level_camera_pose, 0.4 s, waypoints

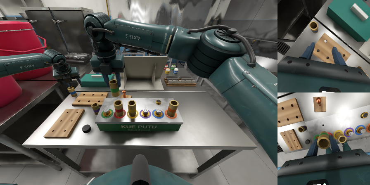R -110 223 345, 1 99 12, 100 -1 -1, 36. L -416 325 505, -18 91 38, 90 0 43, 58. Base. Head 1 38. Camera 468, 0 62 79, 100 0 0
R472556336501599512600499499036 L396581376482591538590500543058 B500500500 E500500

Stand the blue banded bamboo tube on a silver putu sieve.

R461564327500599511600500499001 L378587388479587545590500543058
